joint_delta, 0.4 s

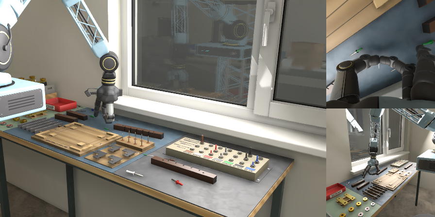R joints -30 51 -30 115 -118 -32 78, 643 77 21, 1 9 -100, 57 82 8, 0, tips 0 -13 157, 30 101 174, 0 6 160, -30 101 174. Torso joints 513. Camera -450 -945 509, 80 53 -27, 55 -83 2

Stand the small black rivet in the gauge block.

R513473500528499503502500t500503499i500498501m500494496r500498501
